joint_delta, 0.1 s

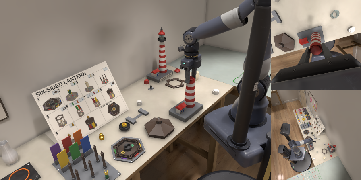R joints -35 6 112 0 63 11, 295 167 190, -1 0 -100, 41 -91 0, 41. Torso joints 526. Base. Camera -595 733 772, 82 -25 -52, -34 -94 -8

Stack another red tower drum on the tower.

R500500501500500500514 B500500500
